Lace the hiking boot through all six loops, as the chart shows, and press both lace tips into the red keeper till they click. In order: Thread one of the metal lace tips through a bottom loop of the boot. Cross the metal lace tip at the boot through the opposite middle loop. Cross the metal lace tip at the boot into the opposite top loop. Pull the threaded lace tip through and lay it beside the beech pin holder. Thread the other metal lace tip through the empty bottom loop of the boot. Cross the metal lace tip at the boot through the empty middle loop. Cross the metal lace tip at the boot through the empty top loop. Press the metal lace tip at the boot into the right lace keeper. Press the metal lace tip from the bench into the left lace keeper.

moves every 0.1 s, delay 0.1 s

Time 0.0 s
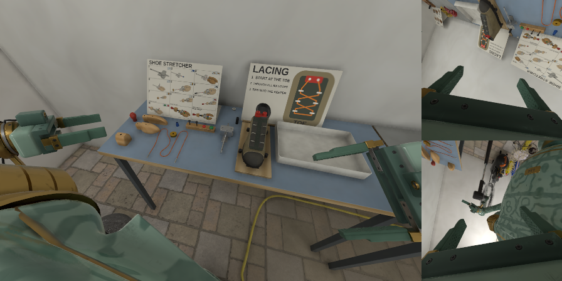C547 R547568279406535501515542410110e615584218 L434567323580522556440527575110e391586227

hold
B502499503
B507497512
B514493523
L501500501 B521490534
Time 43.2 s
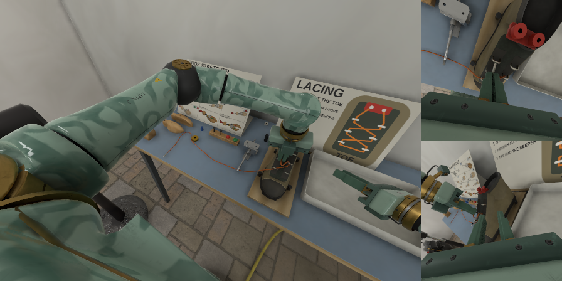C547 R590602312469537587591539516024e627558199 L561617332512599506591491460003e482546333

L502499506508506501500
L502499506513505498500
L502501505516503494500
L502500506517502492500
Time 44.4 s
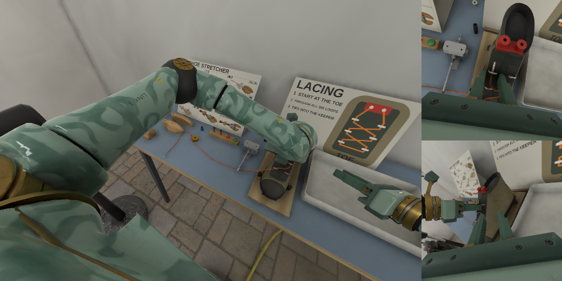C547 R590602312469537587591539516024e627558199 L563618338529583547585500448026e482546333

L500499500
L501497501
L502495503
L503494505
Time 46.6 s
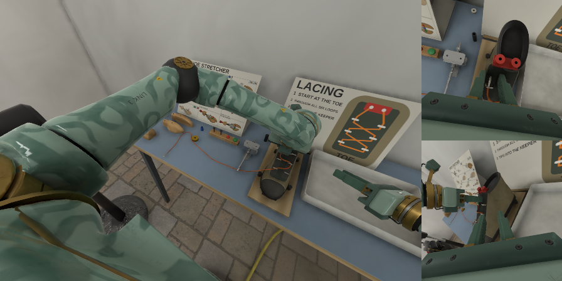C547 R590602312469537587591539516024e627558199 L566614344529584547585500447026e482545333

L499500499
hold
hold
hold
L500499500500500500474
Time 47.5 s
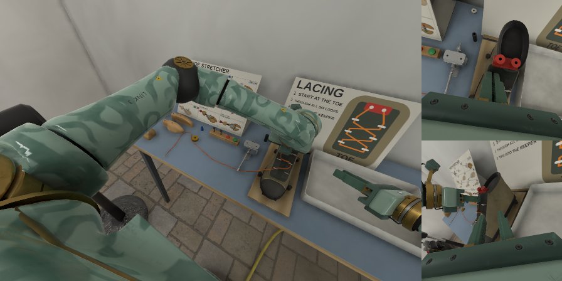C547 R590602312469537587591539516024e627558199 L566614344529584547585500447003e483545333

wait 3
L500500499
hold
hold
L500497500504500498500
L501495501507500496500
L501493501512500493500
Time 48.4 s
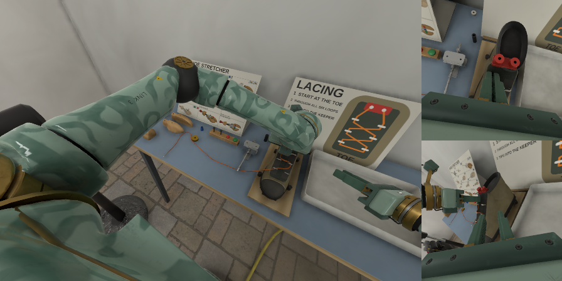C547 R590602312469537587591539516024e627558199 L567614344531581549585500447003e482545333

L500493499515500491500
L499494498516500490500
L499494498516500490500
L499494499515500491500
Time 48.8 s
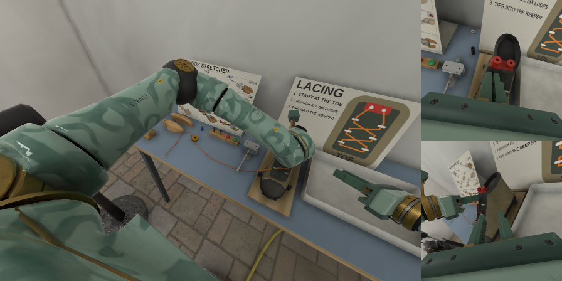C547 R590602312469537587591539516024e627558199 L567611344540565565585500448003e482546333

L499492500512501492500e500505500
L498486503507504487500e487499506
L495479508502505482500
L488480511498497480500
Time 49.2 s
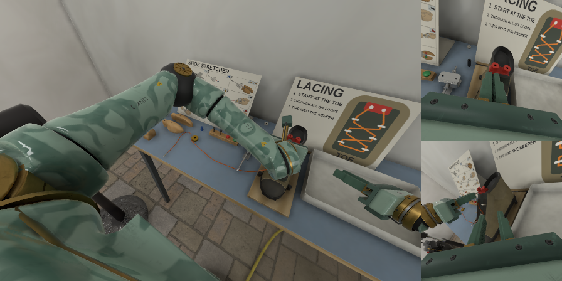C547 R590602312469537587591539516024e627558199 L566606345552547571583493445003e480548334

L483485513495488479500e474527507
L482488514494483479500e474544503
L480486517495482479500e475549498
L478485518496482480500e478545495
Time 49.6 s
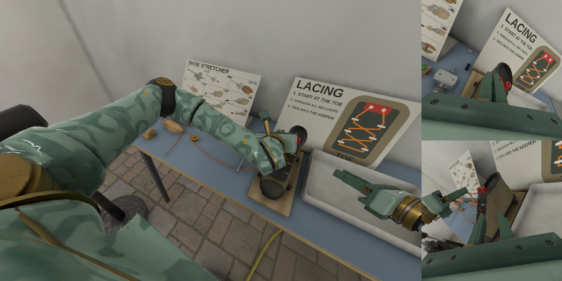C547 R590602312469537587591539516024e627558199 L560600350551538577585463461003e468557337

L479486517496484482500e482538493
L481483518498487486500e485527494
L484483516499491491500e486517496
L486482515499495495500e487509498
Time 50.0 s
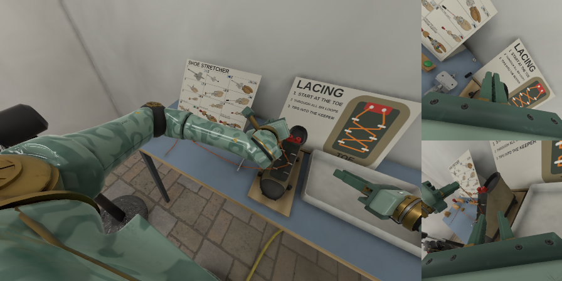C547 R590602312469537587591539516024e627558199 L552594357542532585580442482003e460573335

L488483514e487505500
L489483514e487502501
L490482513501500500500e488497502
L490482513
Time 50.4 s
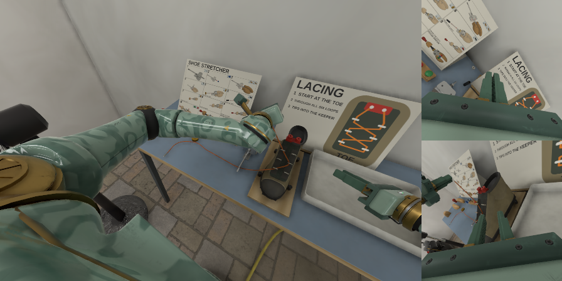C547 R590602312469537587591539516024e627558199 L547586364541532586578440485003e455576335

L489482513
L489483514
L489482514
L489482514
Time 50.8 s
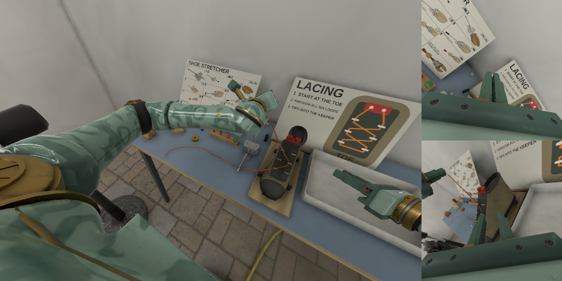C547 R590602312469537587591539516024e627558199 L543579370541531586578440484003e450572336

L489482514
L490482514e489485505
L489482514
L489481514
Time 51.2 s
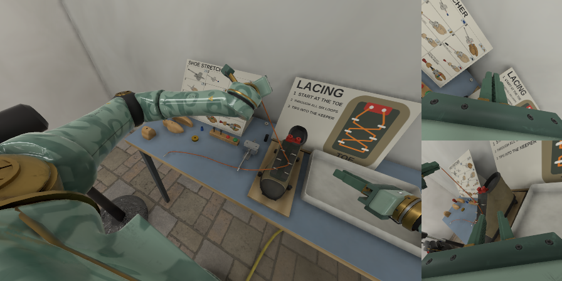C547 R590602312469537587591539516024e627558199 L538572376541531586578440484003e445567338

L488481514
L489482513
L489487512498500501500
L490511505491500505500
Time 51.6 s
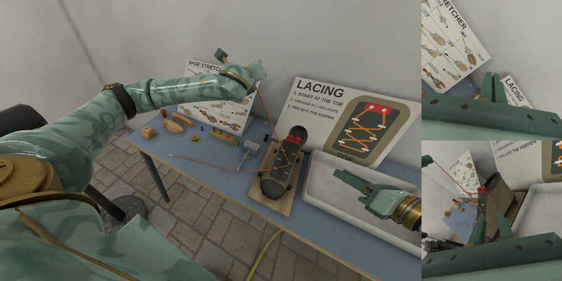C547 R590602312469537587591539516024e627558199 L534564382541531586579440484003e440562339

L491536497483500509500e496498500
L491550492479501511500e498501499
L491552491477501512500e500502499
L491551492477501512500e503503500
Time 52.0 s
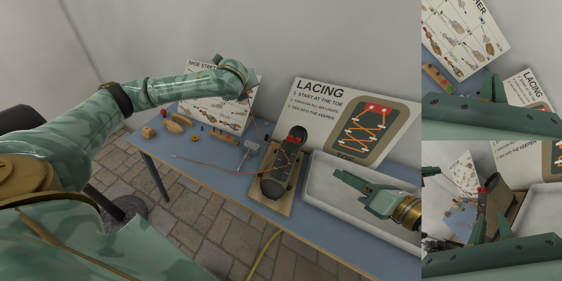C547 R590602312469537587591539516024e627558199 L530580381536556575586449497003e438561339

L491551492477501512500e506504500
L491551492478501512500e508505500
L491551491478502512500
L491551491478502512500
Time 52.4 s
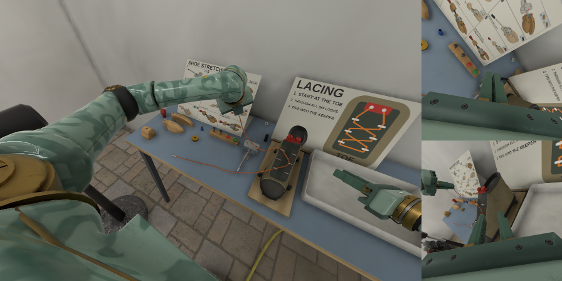C547 R590602312469537587591539516024e627558199 L526602377524582551594466510003e440563339

L491551492478502511500
L491550493477501511500
L492547493478501511500
L493545494480502510500
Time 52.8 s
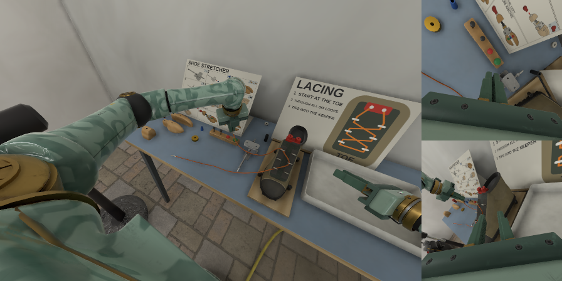C547 R590602312469537587591539516024e627558199 L522623374510597520598487515003e447567338

L494543495483501509500
L495541496490500505500
L496539497497500502500
L497527499
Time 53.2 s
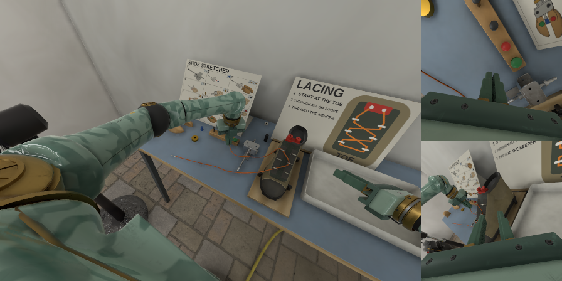C547 R590602312469537587591539516024e627558199 L520642372500600499599500515003e459573335

L499515500
L500507500
L500504500
hold
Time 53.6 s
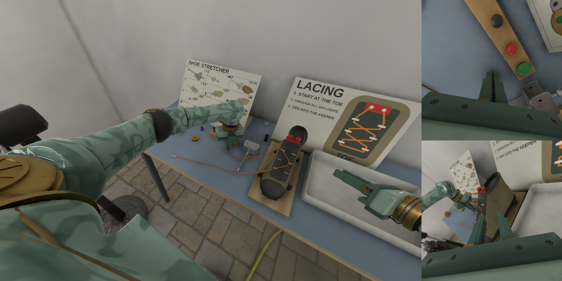C547 R590602312469537587591539516024e627558199 L520649372500600500599500515003e461577333

L500500500500500500513
hold
hold
hold
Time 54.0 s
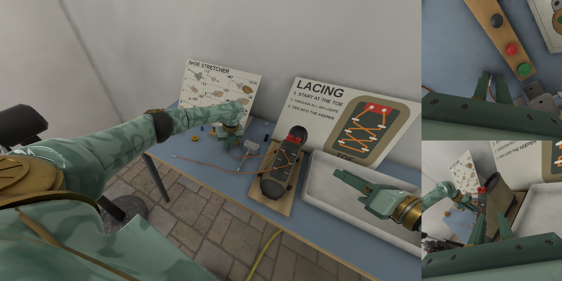C547 R590602312469537587591539516024e627558199 L520649372500600500599500515016e461577333

L499497500
L499489499
L500482499
L500486499
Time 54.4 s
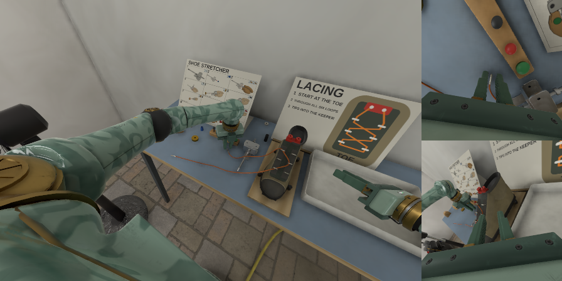C547 R590602312469537587591539516024e627558199 L520646372500600500599500515016e460576333

hold
hold
hold
hold
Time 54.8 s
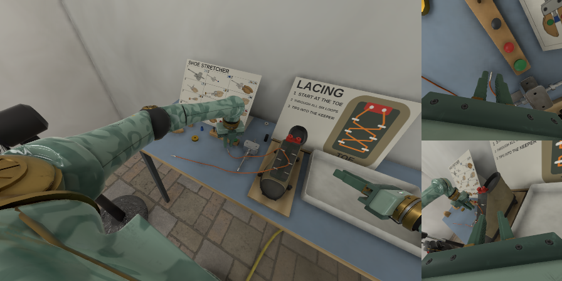C547 R590602312469537587591539516024e627558199 L520644372500600500599500515016e459575334

L496478499500492500500
L490459498500484499503
L475460496500481499500
L461475492500480500500
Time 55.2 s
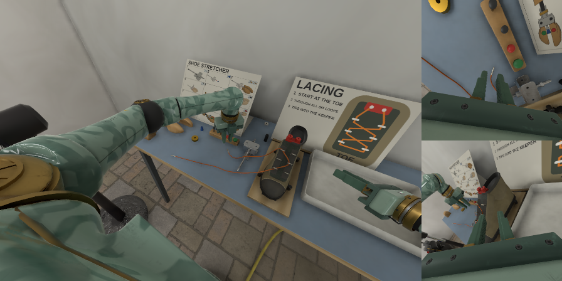C547 R590602312469537587591539516024e627558199 L517633371500600500596500529019e455572336

L452488491499480500500
L448496490499480500500
L447500490499480500500
L447500489499480500500
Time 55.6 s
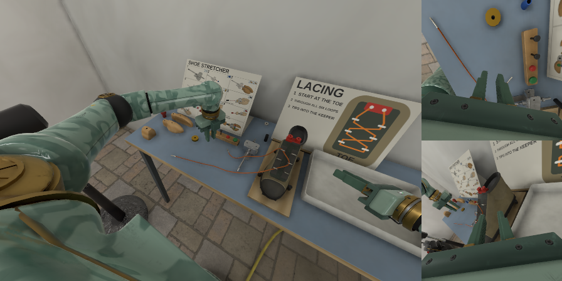C547 R590602312469537587591539516024e627558199 L497629368500600501583500555019e434567336

L447500489499480500500
L447501490499480500500
L451505491499480500500
L458509492500481500500
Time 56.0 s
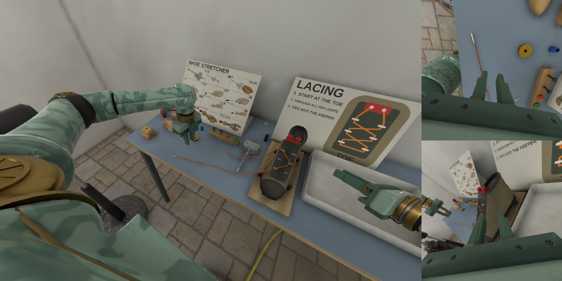C547 R590602312469537587591539516024e627558199 L475629364500600500564500577019e414563331

L468515494500481500500
L478521496500481500500
L487523497500483500500
L493523498500487500500
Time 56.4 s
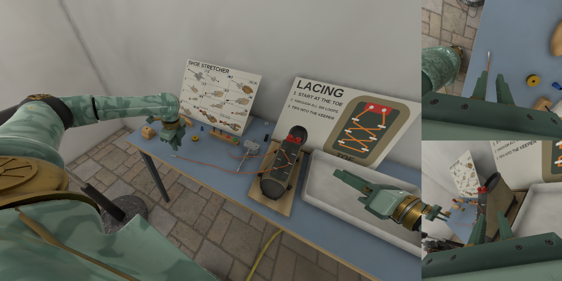C547 R590602312469537587591539516024e627558199 L463636362500600500540500592019e403562325

L496523499500493500500
L497522499
L498513499
hold
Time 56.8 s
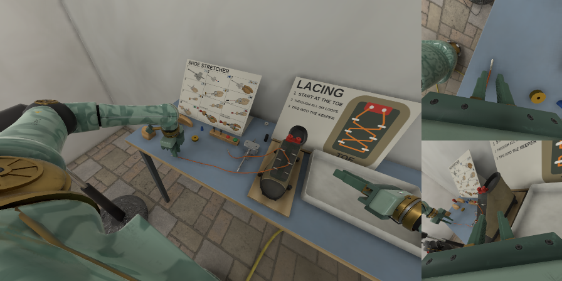C547 R590602312469537587591539516024e627558199 L461646361500600500531500595019e404565324

L500499500500500500500
hold
L500500500500500500495
L500502499500498500500
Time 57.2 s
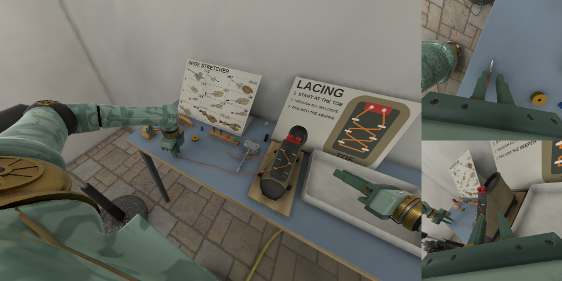C547 R590602312469537587591539516024e627558199 L461646361500600500531500595019e404565324

L500504498500497500500
L500505498500496500500
L500505499500496500500
L499504499
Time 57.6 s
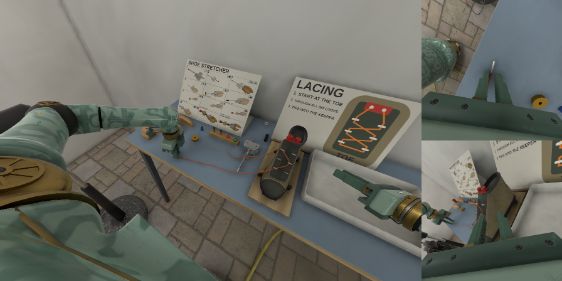C547 R590602312469537587591539516024e627558199 L461648361500600499526501596014e404566324

L499503499500499500500
L499503499
L500503499
L500503500
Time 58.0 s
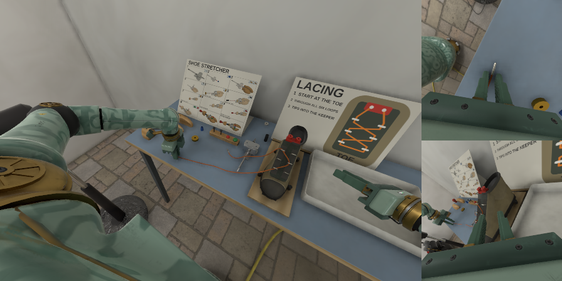C547 R590602312469537587591539516024e627558199 L461650360500600499525501597014e404567324

L500502500
L500500500
hold
hold
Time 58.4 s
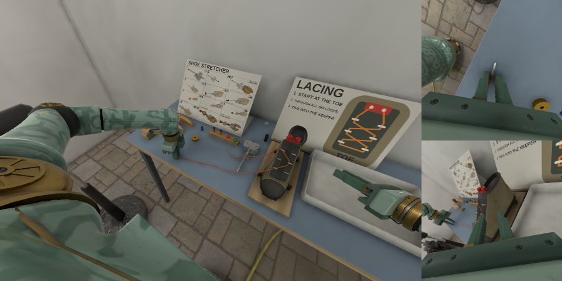C547 R590602312469537587591539516024e627558199 L461650360500600499525501597014e405567324

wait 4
L500499500501500500486
hold
hold
hold
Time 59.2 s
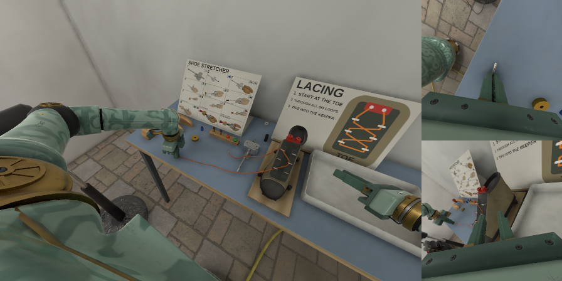C547 R590602312469537587591539516024e627558199 L461650360500600500525500597003e404567324

hold
hold
hold
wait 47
L504481497501505500500
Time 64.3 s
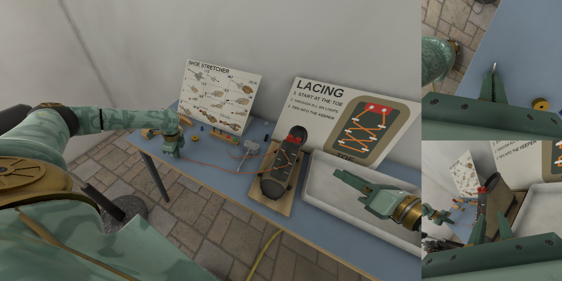C547 R590602312469537587591539516024e627558199 L461650360500600500525500597003e404567324

L510463494503512500500
L518454489506521499500
L524453485508529499500
L527452483509533499500
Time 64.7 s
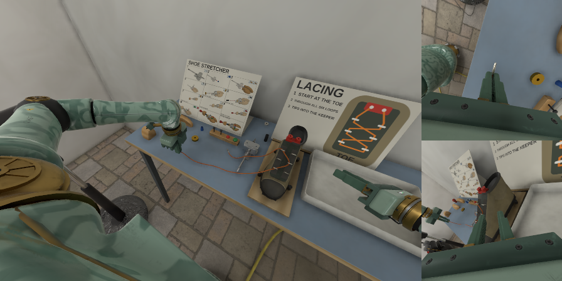C547 R590602312469537587591539516024e627558199 L467635357502600507546493589003e402562324

L530452482509533499500
L533453480509533499500
L536453478509533499500
L540453476509533499500
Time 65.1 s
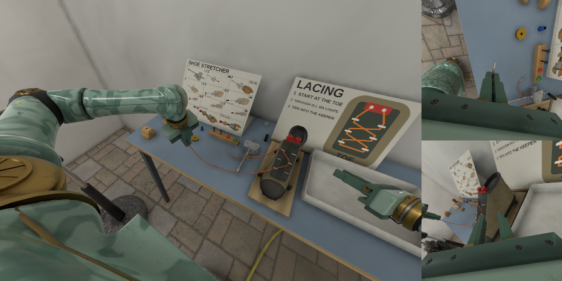C547 R590602312469537587591539516024e627558199 L480615350510598518582481555003e402558325

L542453474509533499500
L544453473509533499500
L545453473509533499500
L544453473509533499500
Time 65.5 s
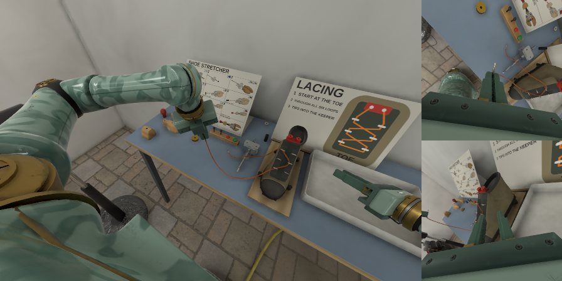C547 R590602312469537587591539516024e627558199 L497595339523594524597475507003e411556331

L544454473509533499500
L546459472510533500500
L548471472510530501500
L545502476509521503500
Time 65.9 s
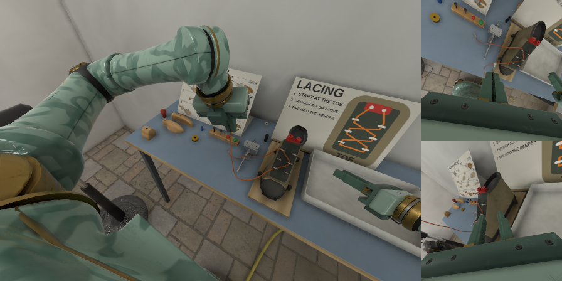C547 R590602312469537587591539516024e627558199 L516577327534591523588478458003e430550339

L541533480508511505500
L534551487507503505500e546530497
L529555494506498505500e539535493
L528551501505497504500
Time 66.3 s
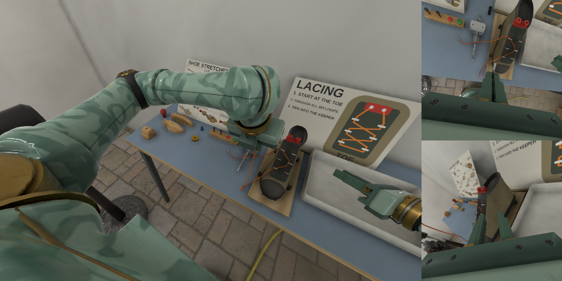C547 R590602312469537587591539516024e627558199 L533591320531591528582490443003e452554340

L529544507504497503500
L530537512503498503500
L531532515502498502500
L531529517502498502500
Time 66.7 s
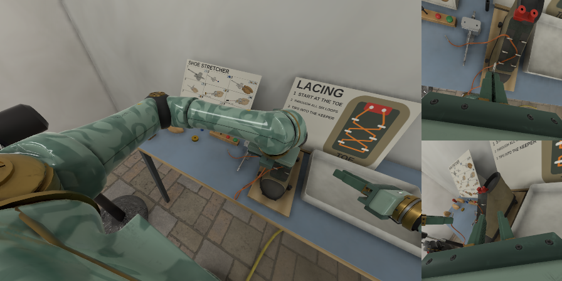C547 R590602312469537587591539516024e627558199 L546608323525591534584497445003e466566336

L528527517503498501500
L517518511
hold
hold
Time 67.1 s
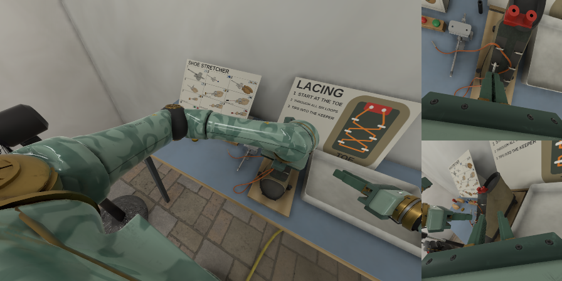C547 R590602312469537587591539516024e627558199 L556617328522590536585500447003e474572331

hold
hold
L500500500
hold
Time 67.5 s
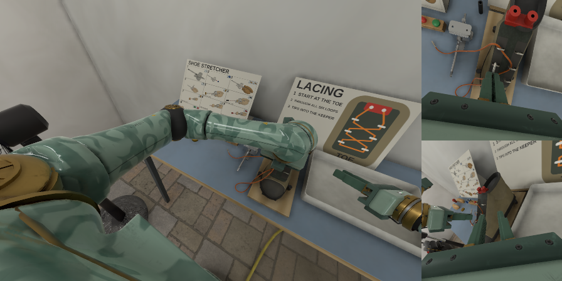C547 R590602312469537587591539516024e627558199 L556617329523590536585500447003e474573331

hold
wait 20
L502509485
L504518471
L506522464
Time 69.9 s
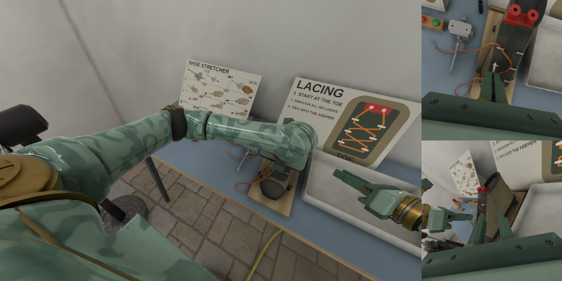C547 R590602312469537587591539516024e627558199 L556619326523590536585500447003e475573330

L506521467
L507517482
L508512499
L507506507501500499500
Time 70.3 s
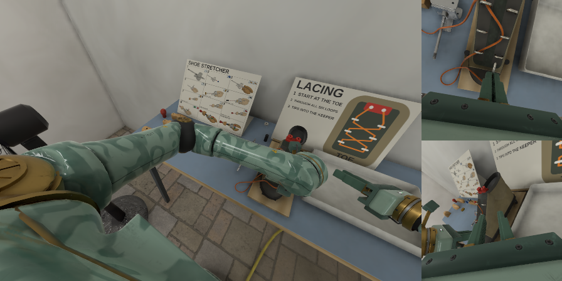C547 R590602312469537587591539516024e627558199 L559627314523590537585500447003e481579326

L506502508503500498500
L504499507504500498500
L504497507504500497500
L504496507504500497500
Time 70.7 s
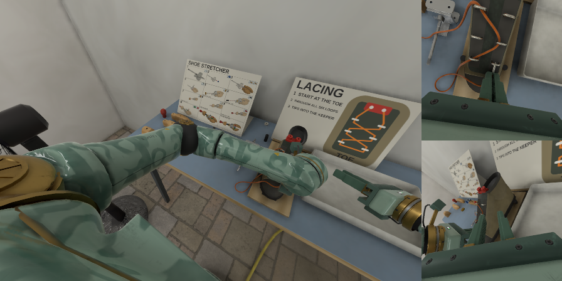C547 R590602312469537587591539516024e627558199 L562629317524589540585500448003e482580325

L504496507504500498500
L504497506504500498500
L503498505504500497500
L502498504503500498500
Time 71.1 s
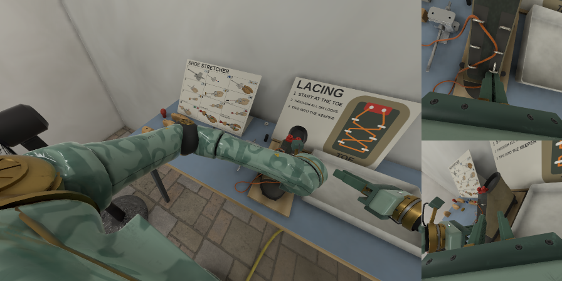C547 R590602312469537587591539516024e627558199 L564628320527585545585500448003e482579325

L501499503501500499523
L500500501
L500500501501500500500
hold
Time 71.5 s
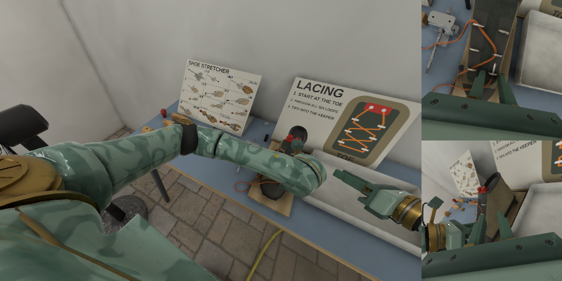C547 R590602312469537587591539516024e627558199 L564627321529584546585500448026e481579325

L500500501500500500500
L501499502496500502500
L501497503493500504500
L503495506497500502500
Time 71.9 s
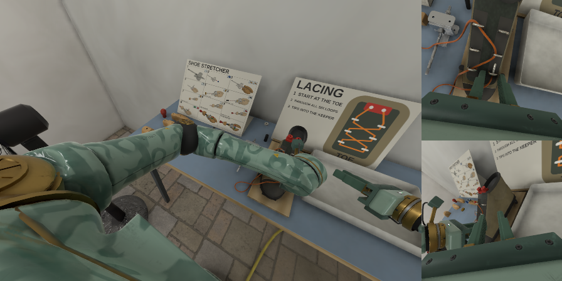C547 R590602312469537587591539516024e627558199 L564627321528585545585500448026e482579325

L505494508502500499500
L506493510505500497500
L506493510505500497500
L503496506
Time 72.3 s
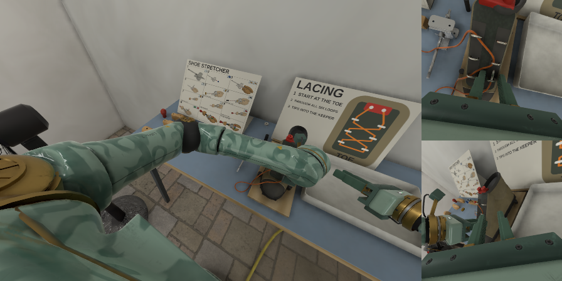C547 R590602312469537587591539516024e627558199 L566625324527585545585500448026e483578325

hold
hold
hold
L500500501
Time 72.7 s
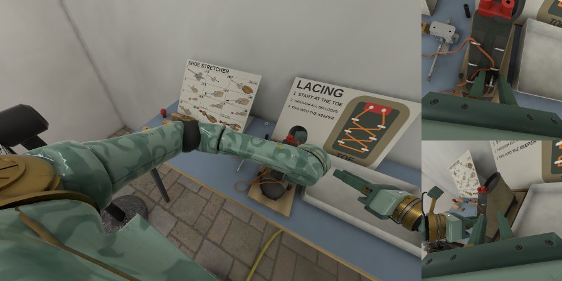C547 R590602312469537587591539516024e627558199 L567624326528584546585500448026e483577325

L500500502
L501501503
L500500500
hold
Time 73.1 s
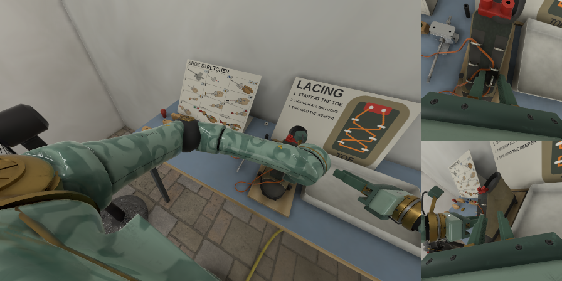C547 R590602312469537587591539516024e627558199 L567624326528584546585500448026e483577326

L500500500
hold
hold
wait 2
L500499500500500500474
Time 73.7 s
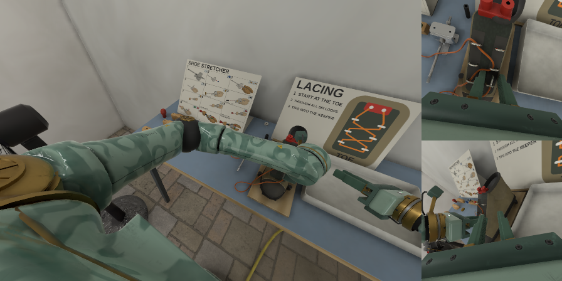C547 R590602312469537587591539516024e627558199 L567624326528584546585500448026e483577325

hold
L499500501
hold
hold
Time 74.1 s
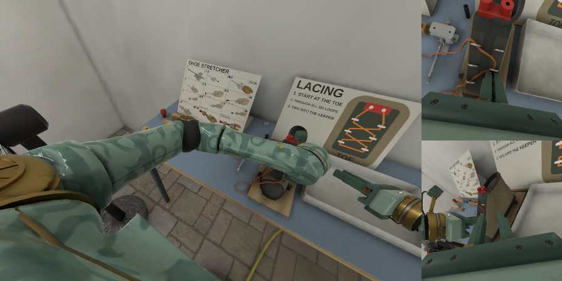C547 R590602312469537587591539516024e627558199 L567624326528584546585500448003e483577325

hold
L500498501504500498500
L500495501508500495500
L500493500512500493500
L500493499515500491500
